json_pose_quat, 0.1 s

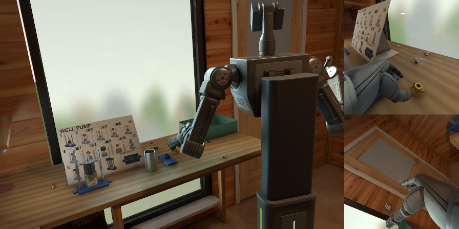R 400 -434 461, 75 65 12, 66 -74 -16, 81, tips 13 -10 103, 18 89 104, 3 90 105, -11 90 102, -24 88 86. L 491 340 61, 61 -15 -78, -23 -97 0, 24, tips 13 -14 104, 13 -65 105, 5 -37 62, -8 -34 55, -18 -33 50. Base. Camera -973 601 656, 95 -17 -26, -20 -98 -8
{"right": {"position": [0.400, -0.434, 0.461], "rotation": [0.315, -0.637, -0.181, -0.680], "gripper": 0.081, "thumb": [0.013, -0.010, 0.103], "index": [0.018, 0.089, 0.104], "middle": [0.003, 0.090, 0.105], "ring": [-0.011, 0.090, 0.102], "little": [-0.024, 0.088, 0.086]}, "left": {"position": [0.491, 0.340, 0.061], "rotation": [0.041, 0.936, -0.109, 0.332], "gripper": 0.024, "thumb": [0.013, -0.014, 0.104], "index": [0.013, -0.065, 0.105], "middle": [0.005, -0.037, 0.062], "ring": [-0.008, -0.034, 0.055], "little": [-0.018, -0.033, 0.050]}, "base": [0.000, 0.000, 0.000]}

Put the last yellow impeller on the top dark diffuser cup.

{"left": {"position": [0.506, 0.334, 0.053], "rotation": [0.029, 0.939, -0.077, 0.333], "ring": [-0.008, -0.034, 0.056]}}
